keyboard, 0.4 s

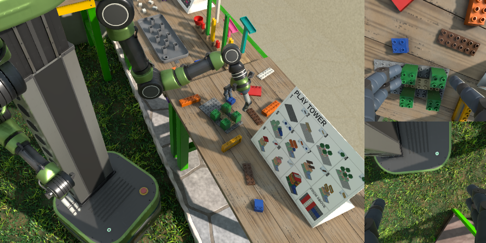R -485 1298 606, 0 100 0, 80 0 -60, 126, tips 0 -75 146, 12 74 147, -12 74 147. L 235 1098 973, -1 100 2, 65 2 -76, 76, tips 0 47 146, 12 -46 147, -12 -46 147. Base. Camera 1942, 0 79 62, 100 0 0

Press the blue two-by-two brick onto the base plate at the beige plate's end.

L> a4 f5 w57 k1 q4 z10
